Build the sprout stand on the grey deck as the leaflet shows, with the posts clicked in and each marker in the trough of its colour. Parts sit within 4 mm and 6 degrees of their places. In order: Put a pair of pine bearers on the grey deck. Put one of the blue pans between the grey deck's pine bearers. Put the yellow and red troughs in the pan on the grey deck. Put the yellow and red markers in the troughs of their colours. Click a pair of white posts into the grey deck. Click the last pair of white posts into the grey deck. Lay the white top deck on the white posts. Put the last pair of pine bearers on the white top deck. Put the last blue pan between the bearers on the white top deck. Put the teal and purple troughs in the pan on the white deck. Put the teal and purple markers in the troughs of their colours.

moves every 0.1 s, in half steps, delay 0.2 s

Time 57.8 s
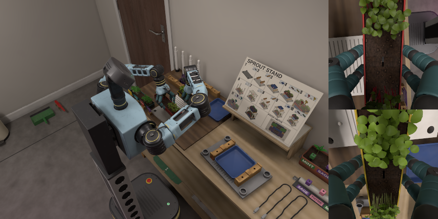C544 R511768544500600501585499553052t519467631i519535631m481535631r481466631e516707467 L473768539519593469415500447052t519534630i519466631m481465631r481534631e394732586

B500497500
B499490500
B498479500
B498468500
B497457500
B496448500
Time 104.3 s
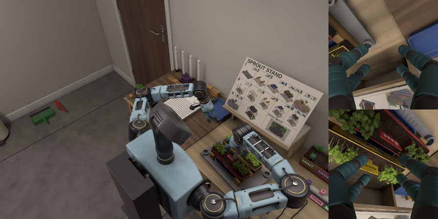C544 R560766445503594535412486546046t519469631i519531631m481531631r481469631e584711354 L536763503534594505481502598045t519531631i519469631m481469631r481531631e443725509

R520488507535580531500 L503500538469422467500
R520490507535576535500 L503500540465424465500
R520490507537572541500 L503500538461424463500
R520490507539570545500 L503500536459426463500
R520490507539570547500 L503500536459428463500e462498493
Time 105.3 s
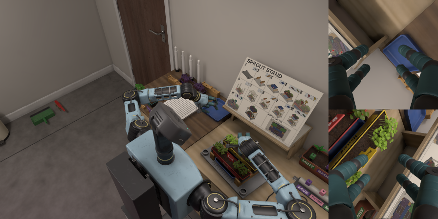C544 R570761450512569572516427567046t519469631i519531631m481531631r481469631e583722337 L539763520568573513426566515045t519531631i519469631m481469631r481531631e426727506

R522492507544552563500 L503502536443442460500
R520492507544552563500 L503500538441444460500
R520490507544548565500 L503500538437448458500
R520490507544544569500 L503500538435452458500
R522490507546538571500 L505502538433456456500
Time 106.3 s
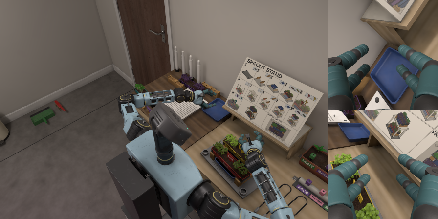C544 R578757454516532593595469494046t519469631i519531631m481531631r481469631e577741327 L542763536590540517491556417045t519531631i519469631m481469631r481531631e420730504

R508496504523514533500 L521502525433474460500
R504498502513508518500 L521502519441478464500
R500498500506504508500 L514500514457484473500
R500498498 L508500508476490485500
L502498502
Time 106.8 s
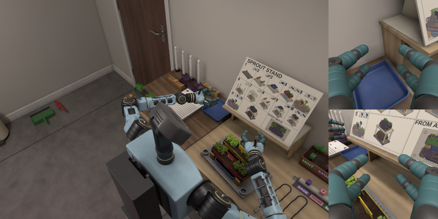C544 R581756456520519596598500479046t519469631i519531631m481531631r481469631e572751326 L547763541596521521520505402045t519531631i519469631m481469631r481531631e424739503

hold
hold
hold
hold
B500503500
B500509500
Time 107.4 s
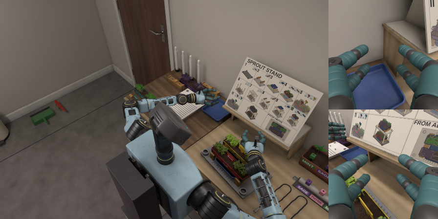C544 R581756456521519596598500479046t519469631i519531631m481531631r481469631e571752326 L548763542596519522522500403045t519531631i519469631m481469631r481531631e424740503

B501517500
B501523500
B501530500
B501536499
B502542499
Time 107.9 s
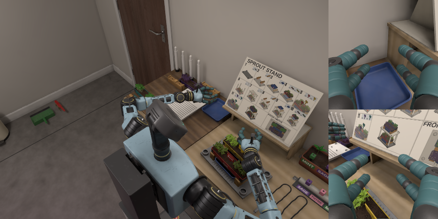C544 R576756463521519596598500479046t519469631i519531631m481531631r481469631e566752334 L542763549596520522522500403045t519531631i519469631m481469631r481531631e419740510

B502547500
B502552500
B503557500
B503561499
B503565499
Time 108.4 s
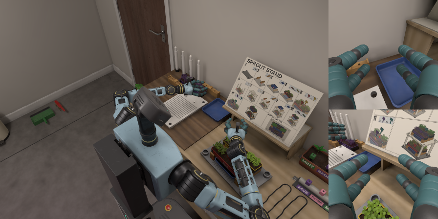C544 R561756483521519596598500479046t519469631i519531631m481531631r481469631e551752354 L528763570596520522522500402045t519531631i519469631m481469631r481531631e405740531

B503568499
B503571500
B503572500
B503573500
L498498498 B503574499
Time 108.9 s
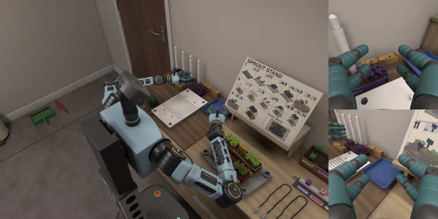C544 R543756509521519596598500478046t519469631i519531631m481531631r481469631e535752377 L510763596596520522522500402045t519531631i519469631m481469631r481531631e389740554

B503574499
B503573499
B503571500
B503569500
B502566499
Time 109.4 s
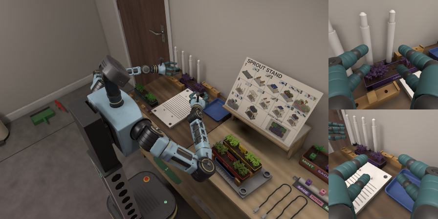C544 R521756540521519596598500478046t519469631i519531631m481531631r481469631e513752408 L488763627596519521522500402045t519531631i519469631m481469631r481531631e367740585

B502563499
B502559499
B503555500
B502550500
B502545500
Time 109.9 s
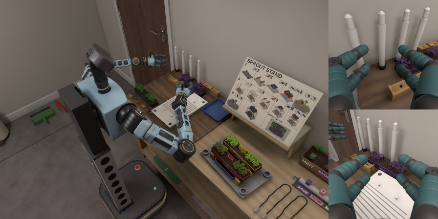C544 R501755569522519596598500478046t519469631i519531631m481531631r481469631e490752440 L468763656596519521521500402045t519531631i519469631m481469631r481531631e344740617

B502539500
B502532500
B501526500
B500520499
B500513499
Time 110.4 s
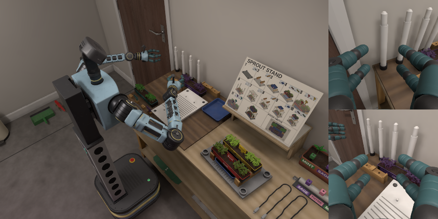C544 R490756584522519596598500478046t519469631i519531631m481531631r481469631e480752454 L457763671596519521521500402045t519531631i519469631m481469631r481531631e335740631

B500506500
hold
hold
hold
hold
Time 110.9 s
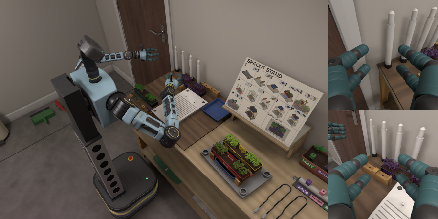C544 R488756588522519596598500478046t519469631i519531631m481531631r481469631e477752459 L455763674596520521521500402045t519531631i519469631m481469631r481531631e331740636

hold
hold
hold
R516502510 L520500497
R535508523 L542502499
R561514542 L570504500e568496516
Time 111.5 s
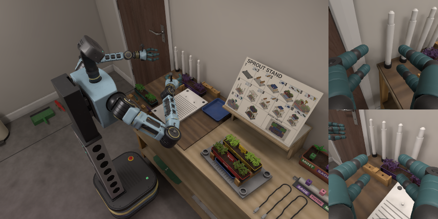C544 R488756588522519596598500478046t519469631i519531631m481531631r481469631e477752459 L455763674596520521521500402045t519531631i519469631m481469631r481531631e332740636

R580520554 L588506501e586494516
R594522563 L596506499e596500511
R600522567 L596504499
R602524569500500500500 L580504500
R602522569 L562504500
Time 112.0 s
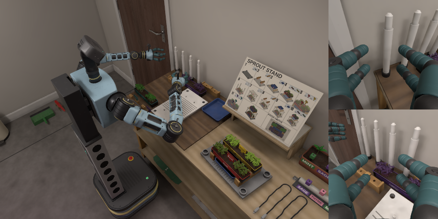C544 R500759597521519596598500478046t519469631i519531631m481531631r481469631e481750468 L469764675596519521521500402045t519531631i519469631m481469631r481531631e345740639

R600522565 L536502499
R592518559
R575512546
R557504532
R532500517
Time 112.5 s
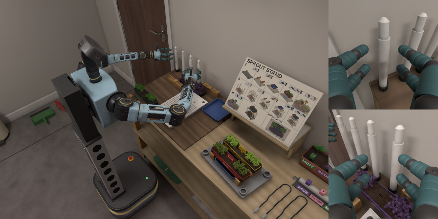C544 R521765612520519596598501479046t519469631i519531631m481531631r481469631e487738487 L482765675596520521521500402045t519531631i519469631m481469631r481531631e357743637

hold
R504500500
hold
hold
hold
